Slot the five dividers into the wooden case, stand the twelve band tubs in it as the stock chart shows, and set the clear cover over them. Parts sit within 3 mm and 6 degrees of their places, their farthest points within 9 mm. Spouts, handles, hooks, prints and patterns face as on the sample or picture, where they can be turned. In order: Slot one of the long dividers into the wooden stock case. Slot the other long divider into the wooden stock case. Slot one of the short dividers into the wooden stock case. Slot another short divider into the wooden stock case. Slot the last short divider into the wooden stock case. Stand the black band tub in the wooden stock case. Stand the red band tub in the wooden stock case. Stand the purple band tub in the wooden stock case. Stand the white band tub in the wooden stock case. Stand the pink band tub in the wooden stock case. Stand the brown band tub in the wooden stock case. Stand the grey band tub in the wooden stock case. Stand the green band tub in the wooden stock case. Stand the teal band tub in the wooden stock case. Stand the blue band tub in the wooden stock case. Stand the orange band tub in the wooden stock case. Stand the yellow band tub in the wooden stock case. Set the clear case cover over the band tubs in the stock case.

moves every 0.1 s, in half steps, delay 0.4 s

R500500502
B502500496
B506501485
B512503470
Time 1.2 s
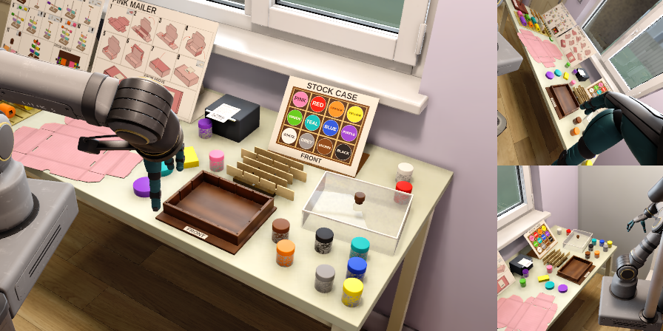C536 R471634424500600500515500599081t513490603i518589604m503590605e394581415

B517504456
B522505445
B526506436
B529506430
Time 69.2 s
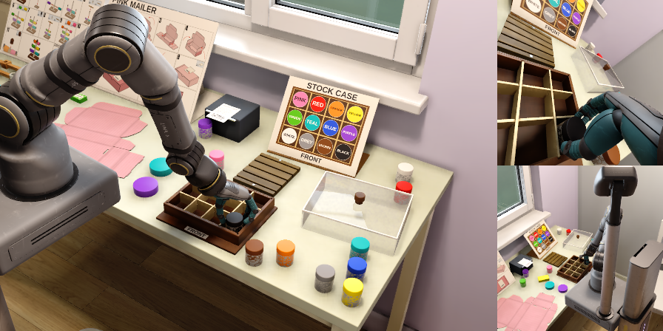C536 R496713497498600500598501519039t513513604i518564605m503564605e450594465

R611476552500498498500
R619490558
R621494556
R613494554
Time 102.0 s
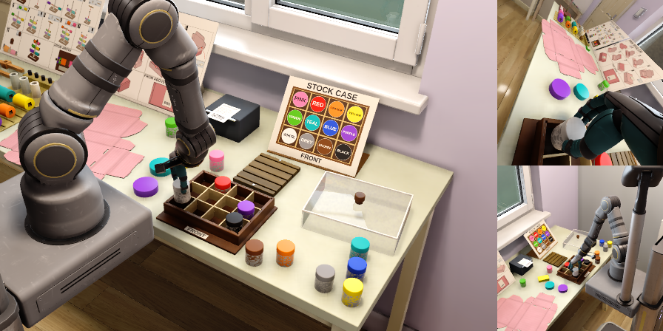C536 R464704516500600500463500593033t512515605i518560605m503561605e461585468

R500522500
R502516500
hold
hold
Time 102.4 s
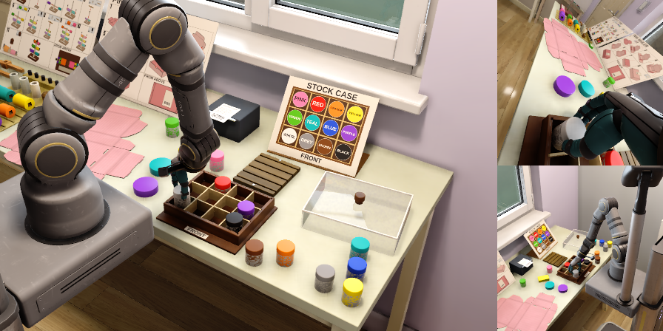C536 R464710516497600496464503593033t512516604i519561606m503561605e464589471

R500502500
hold
hold
Rt501511498i499493498m500497499
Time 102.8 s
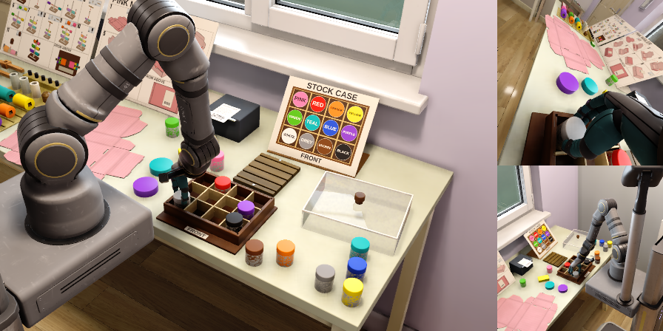C536 R464713516497600495463503593033t513515604i519561606m503561605e467591471

R500500500t500504500i500498500m500499500
Rt500499500i500501500m500501500
Rt500499500i500502500m500502500
Rt500499500i500502500m500502500
R502494502t500498500i500503500m500503500
R502476502t500495500i500507500m500506500
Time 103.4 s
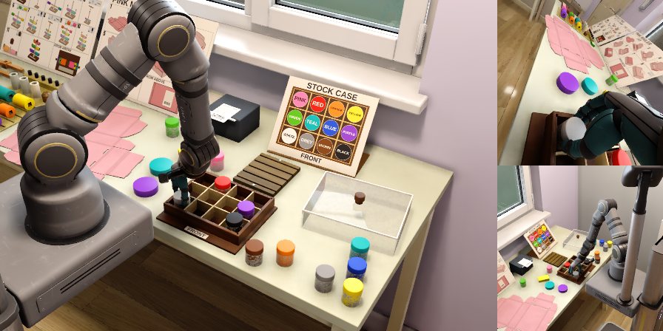C536 R464713516497600495463503593034t513515604i518561606m503561605e467591471

R504456510t500490500i500512500m500511500
R517446538t500491500i499511500m500511500
R529450574502500500500
R543468605504500498500t500498500
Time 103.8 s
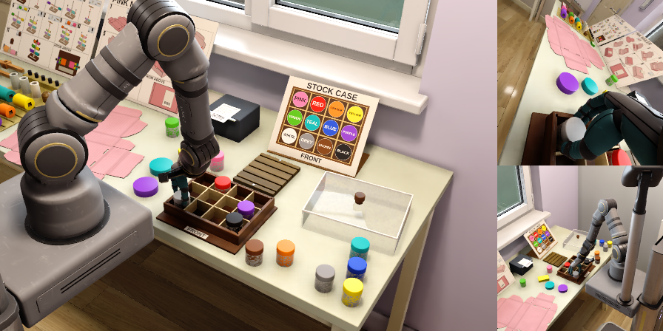C536 R464712516497600495463503593039t512512605i519564606m503564605e467591471

R550486621
R554500629504500496500
R554506629506500496500
R550516621
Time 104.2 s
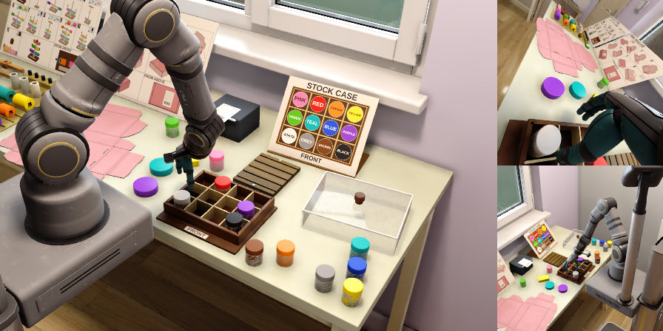C536 R468703525498600496463503593060t512503605i518576606m503575605e461587473

R543526605506502498500e505570564
R531536576e505564550
R519536546e506550532
R510526520502500498500e508530514
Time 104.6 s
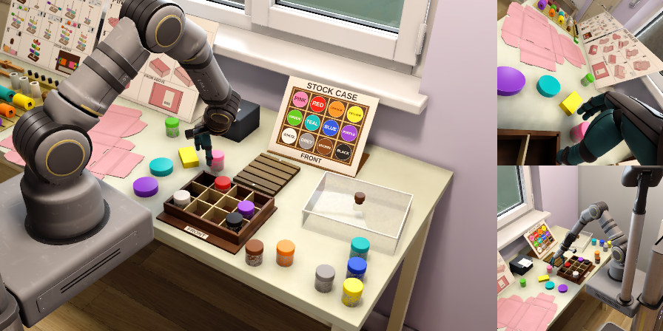C536 R477703548499600498463501593060t512503605i518576606m503576605e461594484

hold
hold
R500500500
hold
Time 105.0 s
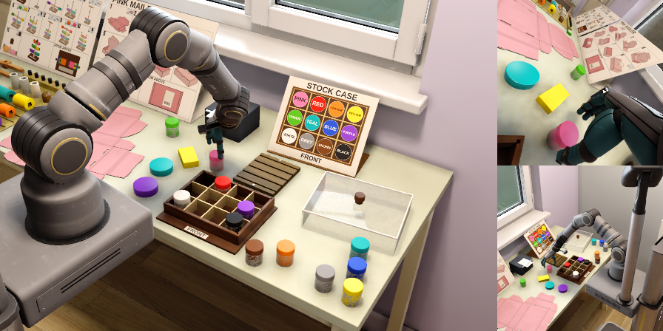C536 R482709561500600500464500593060t512503605i518576606m503576605e462605493

R500502500t501502500i500499500m501497500
R500514500t501508500i500494500m501492500
R498526498t500511500i500490500m500488500
R498526498t500511500i500490500m500488500
R500516498t500511500i500490500m500488500
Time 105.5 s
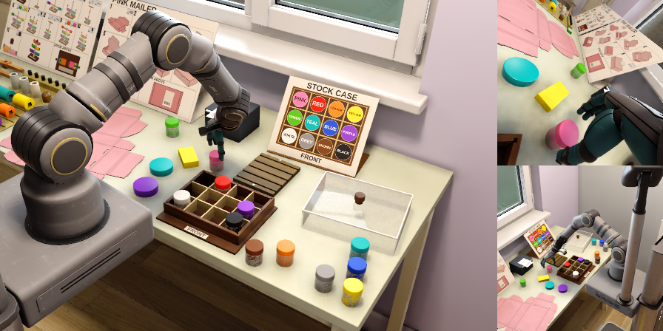C536 R483710561501600500464500593060t512503605i518576606m503576605e463607494

Rt500510500i500488500m500495500
R502498498t500497500i500493500m500500499
R500482496500502502500t500502499i500497499m500497499
R498458490t501509498i500495498m500496499
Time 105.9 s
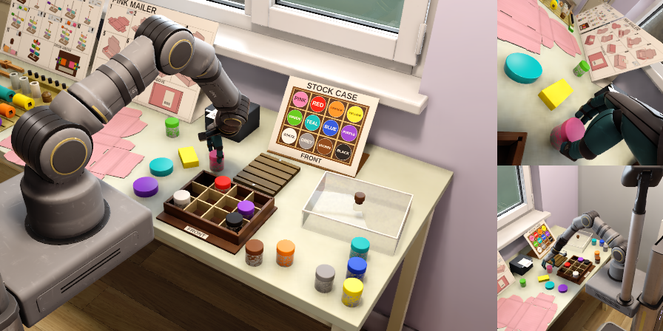C536 R482714561501600500464500593038t513514605i518566606m503563605e464609494

R496426474500506500500t501513498i500495498m500496499
R491408456500510500500
R485420434500514500500t501512498i499494499m500495499
R481450418498516500500t501513498i499493499
